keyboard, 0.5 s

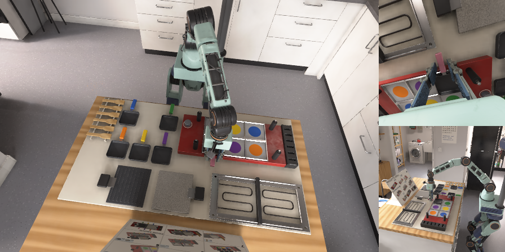R 129 821 418, 1 100 1, -99 1 13, 34. Base. Camera 892, 3 82 57, 100 -4 0

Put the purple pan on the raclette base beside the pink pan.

> a57 r65 w29 z6
